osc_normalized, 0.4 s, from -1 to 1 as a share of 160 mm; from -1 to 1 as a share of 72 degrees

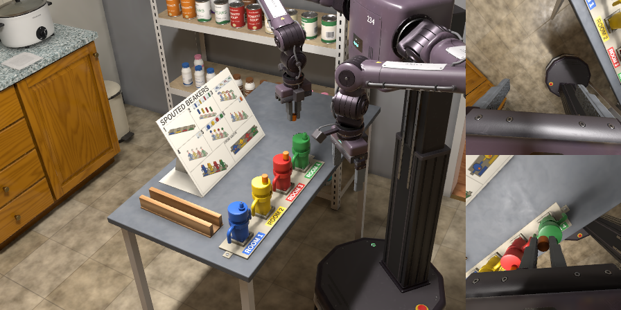R 305 -138 211, 1 0 -100, -99 -12 -1, 18. L 341 312 298, 0 0 -100, 0 -100 0, 110. Base. Camera 898 1327 1183, -20 -79 -58, -95 30 -8

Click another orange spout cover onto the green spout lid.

[-0.135, 0.189, -0.109, 0.001, 0.001, 0.111, 0.84, 0.000, 0.005, -0.001, 0.000, 0.000, 0.000, -1.00, 0.000, 0.000, 0.000]
